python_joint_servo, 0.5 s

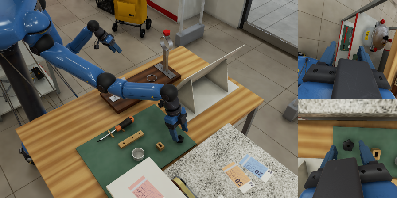R joints 46 66 43 -5 -90 13, 573 -757 67, 17 -29 -94, -87 -50 0, 62. L joints -20 5 132 0 -102 46, 493 66 -16, 54 -20 -82, 32 -85 42, 62. Torso joints 504. Base. Camera 195 -1421 1073, 23 66 -72, 94 -34 -1
right.servo_j([0.806, 1.158, 0.752, -0.084, -1.575, 0.229])
right.gripper.move(0.062)
left.servo_j([-0.348, 0.082, 2.307, 0.000, -1.775, 0.807])
left.gripper.move(0.062)
torso.move(0.504)
base.move(0.000, 0.000, 0.000)

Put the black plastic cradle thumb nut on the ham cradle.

right.servo_j([0.808, 1.124, 0.716, -0.083, -1.499, 0.244])
left.servo_j([-0.348, 0.081, 2.306, 0.000, -1.775, 0.807])
